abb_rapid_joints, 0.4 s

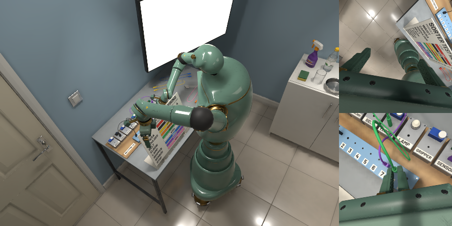R joints 51 50 -93 107 31 -60 90, 446 -213 79, 55 11 -83, 20 -98 1, 10. L joints -9 145 20 113 164 -84 55, 378 288 500, 0 0 -100, 0 -100 0, 110. Torso joints 416. Base. Camera 162 963 1487, 9 -63 -77, -99 -3 -10
T_ROB_R: MoveAbsJ [51.1,49.7,-92.7,106.9,30.7,-60.3,90.4], vmax, fine, tool0;
T_ROB_R: g_MoveTo 10.4;
T_ROB_L: MoveAbsJ [-9.3,144.6,19.8,113.4,164.0,-83.6,54.9], vmax, fine, tool0;
T_ROB_L: g_MoveTo 110.0;
Set_torso [416.2];
Set_base [0.0,0.0,0.0];

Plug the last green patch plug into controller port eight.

T_ROB_R: MoveAbsJ [49.9,48.5,-92.7,104.3,29.0,-58.5,90.2], vmax, fine, tool0;
T_ROB_R: g_MoveTo 0.3;
T_ROB_L: MoveAbsJ [-9.4,144.7,19.8,113.3,164.0,-83.6,54.9], vmax, fine, tool0;
Set_base [0.0,-0.1,0.0];
